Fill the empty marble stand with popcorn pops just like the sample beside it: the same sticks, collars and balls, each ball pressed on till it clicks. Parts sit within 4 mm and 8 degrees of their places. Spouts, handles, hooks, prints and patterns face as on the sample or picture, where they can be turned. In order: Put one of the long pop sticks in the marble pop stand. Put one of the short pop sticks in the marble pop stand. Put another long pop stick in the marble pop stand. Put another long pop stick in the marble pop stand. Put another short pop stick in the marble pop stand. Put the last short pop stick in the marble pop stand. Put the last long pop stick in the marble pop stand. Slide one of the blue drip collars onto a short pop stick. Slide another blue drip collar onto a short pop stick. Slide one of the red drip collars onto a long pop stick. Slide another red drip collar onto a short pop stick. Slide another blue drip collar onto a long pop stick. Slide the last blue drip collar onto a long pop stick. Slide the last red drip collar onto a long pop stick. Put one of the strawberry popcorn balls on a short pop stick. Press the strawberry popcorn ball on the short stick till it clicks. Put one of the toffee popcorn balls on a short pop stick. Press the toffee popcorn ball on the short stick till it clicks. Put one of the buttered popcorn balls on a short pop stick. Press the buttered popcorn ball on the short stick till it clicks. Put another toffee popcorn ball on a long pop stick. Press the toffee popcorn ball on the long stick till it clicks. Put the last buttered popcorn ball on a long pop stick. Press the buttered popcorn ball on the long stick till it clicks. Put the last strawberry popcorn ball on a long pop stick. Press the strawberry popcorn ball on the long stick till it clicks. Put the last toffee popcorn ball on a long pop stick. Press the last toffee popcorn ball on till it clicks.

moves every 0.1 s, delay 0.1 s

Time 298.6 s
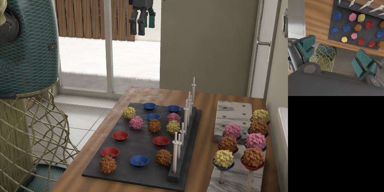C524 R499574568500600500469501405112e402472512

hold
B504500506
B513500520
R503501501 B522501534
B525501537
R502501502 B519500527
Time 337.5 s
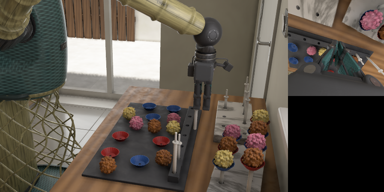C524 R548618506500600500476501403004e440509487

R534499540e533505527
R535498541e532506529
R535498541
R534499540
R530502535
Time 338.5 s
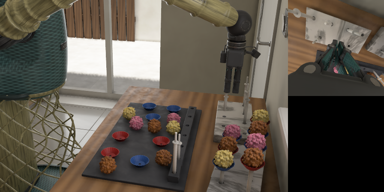C524 R579620542501600500476501403004e470517514

hold
hold
hold
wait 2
R499499500
hold
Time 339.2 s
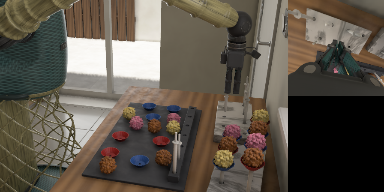C524 R579620542501600501476501403004e470518514

hold
R500500500
hold
R500504500
R500510500
R500513500
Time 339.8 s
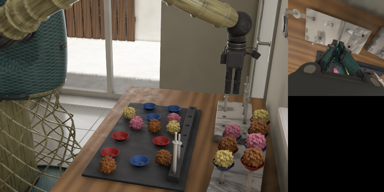C524 R579621542501600501476501403004e470518514

R500512500
R500511500
R500511500
R500512500
R500512500
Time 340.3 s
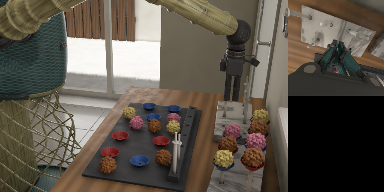C524 R579627541501600501476501403004e472521514

R499509500
R499505501
R500503501
hold
R500501500
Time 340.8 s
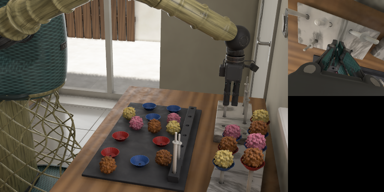C524 R579632541501600501476501403004e473522515

hold
hold
R500501500500500500516
hold
hold
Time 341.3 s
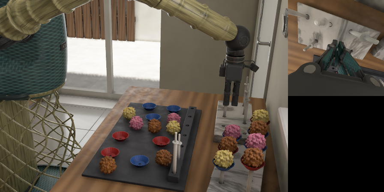C524 R579632541501600501476501403008e473523515

hold
R500496501
R500492500
R498484498e494494495
R496474495e490489493
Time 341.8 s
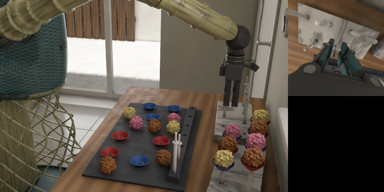C524 R579631541501600501476501403022e473522515

R491467488e485484490
R485465480
R479470471
R474479464
R472488461e470490470
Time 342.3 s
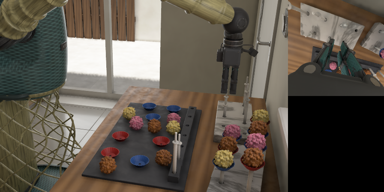C524 R572614532501600501476501403022e462513507

R471494460e470495469
R471499460e471497471
R471501459e471498473
R471503460e471500474
R471505460e471502474
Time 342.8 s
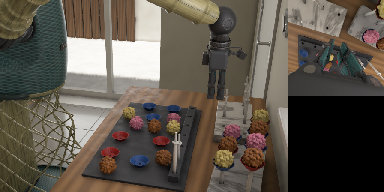C524 R556611510501600501476501403022e446509491

R471506460e471503475
R471505459e471504476
R471506460e471505478
R471506460e471506479
R473508464e474508480
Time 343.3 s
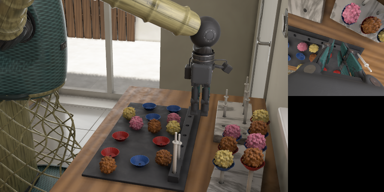C524 R540615487501600501476501403022e429511477

R478509470
R484511478
R491510489
R496506496
hold
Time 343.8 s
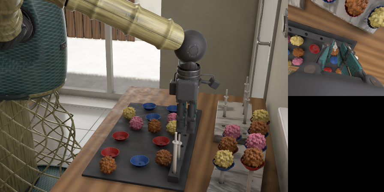C524 R530620472501600501476501403022e419515469

hold
hold
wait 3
R501499502
hold
hold
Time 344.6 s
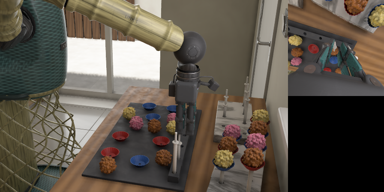C524 R529621472501600501476501403022e419515469

hold
R499506500
R499512501
R499516501
R499517501e504509497
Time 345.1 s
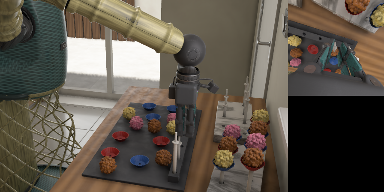C524 R529623472501600501476501403022e420516469

R500515501
R500511501
R500506501
R500502501
hold
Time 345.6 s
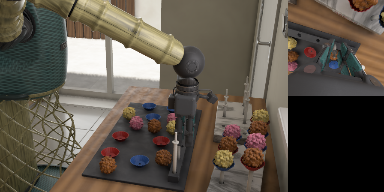C524 R529631472501600501476501403022e422519468

R499500500500500500478
hold
R500499501
hold
hold
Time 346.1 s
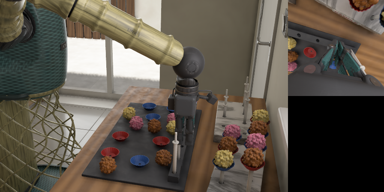C524 R529631472501600501476501403004e422519468

hold
R500494501
R500487501
R501478503
R505473507e498492504
R515476517
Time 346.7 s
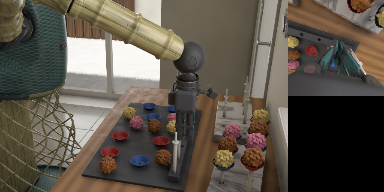C524 R529626473501600501476501403004e420516469

R524485528
R532491536
R534494539e534497522
R534497541e534500522
R534498539e534501524
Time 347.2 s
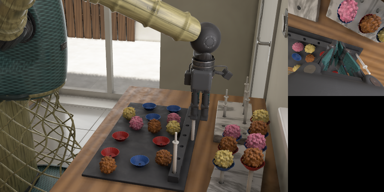C524 R543618488500600501476501403004e433513479

R535498540e534502526
R535498541e533503527
R534498540e533504528
R534499539e532506528
R530502534
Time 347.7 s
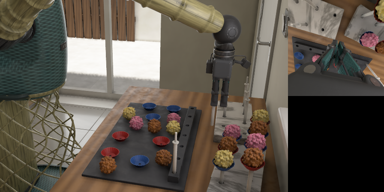C524 R562617510500600501476501403004e452514494

R525505529
R516507519
R508507510
R502505503
hold
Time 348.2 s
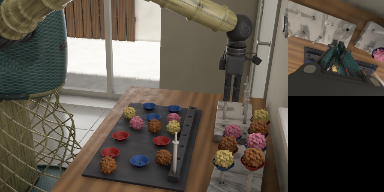C524 R574620523500600501476501403004e463517504

hold
hold
R500505500
R500511499
R500514500
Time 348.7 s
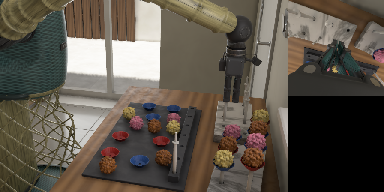C524 R574621523501600501476501403004e464518504

R500512500
R500511500e503508497
R500511501
R500512500
R500510500
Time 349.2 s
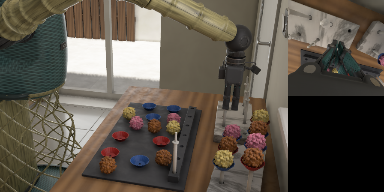C524 R574628523501600501476501403004e465522504

R499507501
R499505501
hold
hold
hold
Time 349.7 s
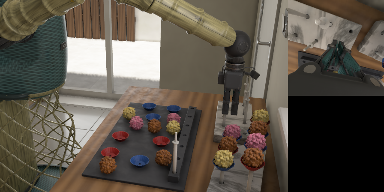C524 R574632523501600501476501403004e466523504

R500499500500500500516
hold
hold
R500500501
R500497501
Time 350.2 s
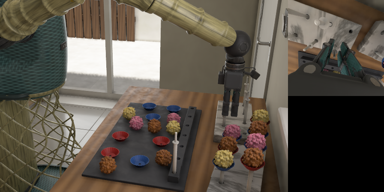C524 R574632523501600501476501403022e466523504

R499492500
R498483498
R497474496
R492466490e485485492
R486463481e478484485
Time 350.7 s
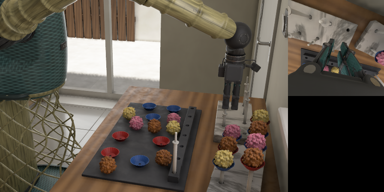C524 R573623522501600501476501403022e464519503

R480466473e474484481
R476473467e471486478
R473480463e470490476
R472486462e470493476
R472491461e470496476
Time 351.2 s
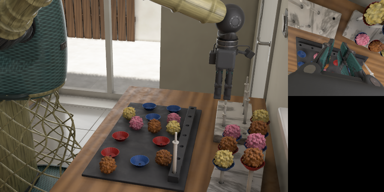C524 R561608504501600501476501403022e449511492

R471495460e470499476
R471497459e470501477
R471498460e470502478
R471498460e470503479
R471498460e470503480
